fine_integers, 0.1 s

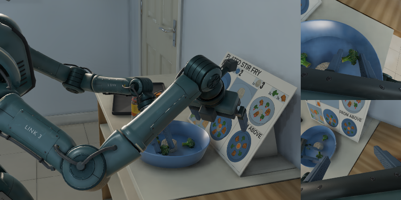R 604 -301 220, 47 44 -76, 67 -74 -1, 110. L 527 -99 50, 18 -65 -74, -97 -26 0, 40. Base. Camera 193 -1068 611, 27 89 -37, 96 -28 1
60408,-30070,22004,-25542,-9701,-9277,11000,52667,-9885,5011,20516,-15732,7925,3997,0,0,0

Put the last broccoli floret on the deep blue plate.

60421,-30055,22022,-25535,-9701,-9281,11000,52646,-9954,2948,20530,-15717,7948,3561,-6,-6,0
